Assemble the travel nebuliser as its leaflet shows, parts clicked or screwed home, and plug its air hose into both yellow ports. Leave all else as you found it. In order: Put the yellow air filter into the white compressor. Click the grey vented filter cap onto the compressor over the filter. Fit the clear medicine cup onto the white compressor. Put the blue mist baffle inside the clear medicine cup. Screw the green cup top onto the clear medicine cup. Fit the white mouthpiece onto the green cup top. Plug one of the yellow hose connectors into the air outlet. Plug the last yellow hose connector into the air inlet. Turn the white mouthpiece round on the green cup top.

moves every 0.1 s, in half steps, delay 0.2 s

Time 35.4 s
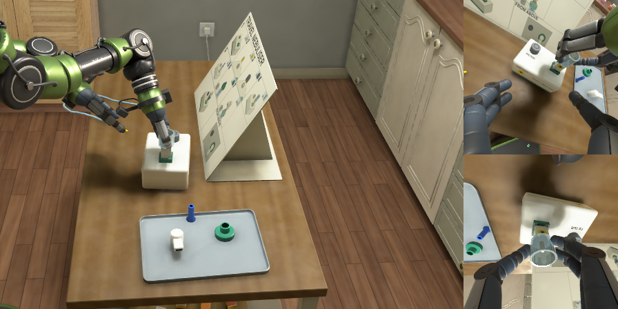C536 R469708551526596514469495595028t500478644i512523646m488524646e404633489 L437703560570571500534466412090t500554646i512447646m488447646e316641543

R498518499
R499518498
R499522498
hold
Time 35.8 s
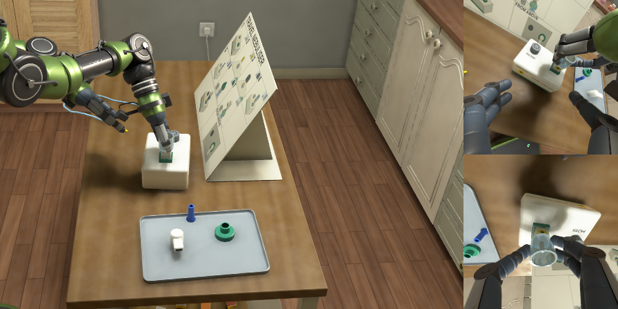C536 R469709551526596514469495595028t500478644i512523646m488523646e405632490 L437703560570571500534466412090t500554646i512447646m488447646e316641543

Rt500529486i500475491m500476491
hold
hold
R499526496
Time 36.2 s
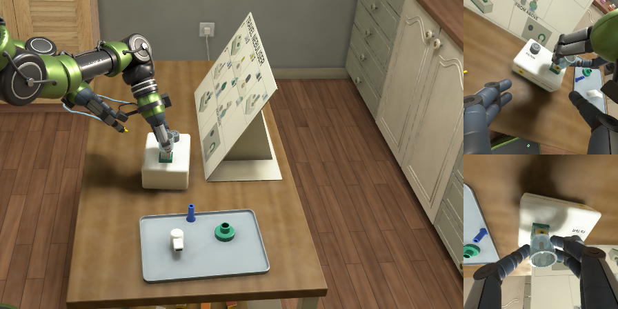C536 R469710551526595514469494595028t500478644i512523646m488523646e405632490 L437703560571571500534466412090t500554646i512447646m488447646e317641544

R499532496
R499534496
R499534498
hold
